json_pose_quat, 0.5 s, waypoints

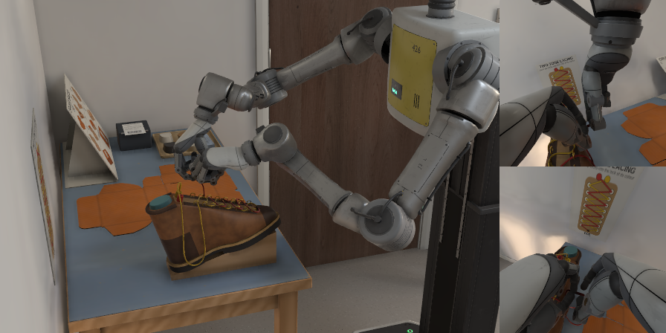R 669 -74 224, -18 32 -93, 98 -1 -19, 4, tips 17 36 122, 19 66 124, 7 47 79, -11 44 70. L 667 -54 222, 41 -37 -84, -91 -4 -42, 0, tips 19 -44 122, 19 -58 123, 7 -48 70, -11 -45 63. Base. Camera 941 1406 935, -24 -88 -41, -96 27 -2
{"right": {"position": [0.669, -0.074, 0.224], "rotation": [0.178, -0.707, -0.682, -0.047], "gripper": 0.004, "thumb": [0.017, 0.036, 0.122], "index": [0.019, 0.066, 0.124], "middle": [0.007, 0.047, 0.079], "ring": [-0.011, 0.044, 0.070]}, "left": {"position": [0.667, -0.054, 0.222], "rotation": [0.020, -0.664, 0.691, -0.286], "gripper": 0.000, "thumb": [0.019, -0.044, 0.122], "index": [0.019, -0.058, 0.123], "middle": [0.007, -0.048, 0.070], "ring": [-0.011, -0.045, 0.063]}, "base": [0.000, 0.000, 0.000]}

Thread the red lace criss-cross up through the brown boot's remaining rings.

{"right": {"position": [0.673, -0.057, 0.238], "rotation": [0.160, -0.704, -0.688, -0.078], "thumb": [0.017, 0.036, 0.123], "index": [0.019, 0.065, 0.124], "middle": [0.007, 0.047, 0.080], "ring": [-0.011, 0.044, 0.071]}, "left": {"position": [0.668, -0.018, 0.220], "rotation": [0.002, -0.677, 0.698, -0.232], "thumb": [0.018, -0.048, 0.120], "index": [0.020, -0.055, 0.122], "middle": [0.007, -0.048, 0.071]}}
